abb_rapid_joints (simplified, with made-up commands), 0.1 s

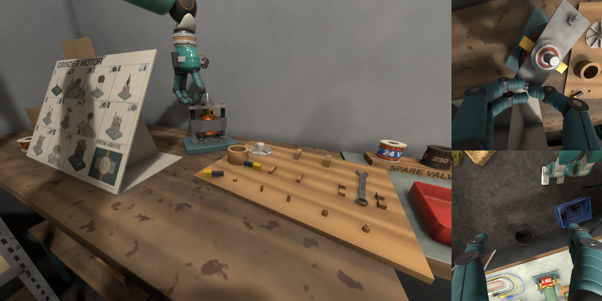R joints 78 110 -53 131 113 -88 -47, 304 -358 195, 0 0 -100, 0 100 0, 126, tips 0 -75 146, 12 74 147, -12 74 147. L joints 104 94 -99 88 -72 80 -74, 454 488 142, 0 0 -100, 7 -100 0, 1, tips 0 11 131, 12 -10 132, -12 -4 131. Torso joints 471. Base. Head 44 23. Camera 174 65 199, 66 65 -38, 70 -71 0
T_ROB_R: MoveAbsJ [78.3,110.5,-53.3,131.1,112.8,-88.2,-46.7], v10, fine, tool0;
T_ROB_R: g_MoveTo 126.1;
T_ROB_R: Set_thumb [0.0,-74.9,145.6];
T_ROB_R: Set_index [11.5,73.6,146.7];
T_ROB_R: Set_middle [-11.5,73.6,146.7];
T_ROB_L: MoveAbsJ [104.4,94.1,-99.3,88.0,-72.4,80.2,-73.8], v10, fine, tool0;
T_ROB_L: g_MoveTo 0.7;
T_ROB_L: Set_thumb [0.0,10.5,131.0];
T_ROB_L: Set_index [11.5,-10.2,132.4];
T_ROB_L: Set_middle [-11.5,-4.4,131.1];
Set_torso [471.4];
Set_base [0.0,0.0,0.0];
Set_head [44.4,22.6];

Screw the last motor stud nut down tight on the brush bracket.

T_ROB_R: MoveAbsJ [78.4,110.6,-53.2,131.2,112.9,-88.3,-46.7], v10, fine, tool0;
T_ROB_L: MoveAbsJ [102.0,94.3,-96.4,87.6,-72.8,80.9,-104.0], v150, fine, tool0;
T_ROB_L: g_MoveTo 0.0;
T_ROB_L: Set_thumb [0.0,6.6,127.4];
T_ROB_L: Set_index [11.5,-5.2,128.9];
T_ROB_L: Set_middle [-11.5,-4.1,129.1];
